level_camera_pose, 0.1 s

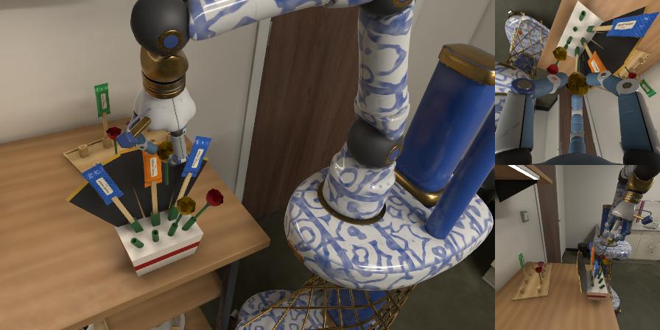R -88 428 557, -2 96 27, -55 -23 80, 30, tips 0 -24 145, 20 11 145, -20 11 145. Base. Camera 762, 8 62 78, 99 -12 0
R478607389498596527445477580030t500500500i500500500m500500500 B500500500

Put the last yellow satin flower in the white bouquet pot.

R475618383498596528446475581015t500506497i492496497m507497497
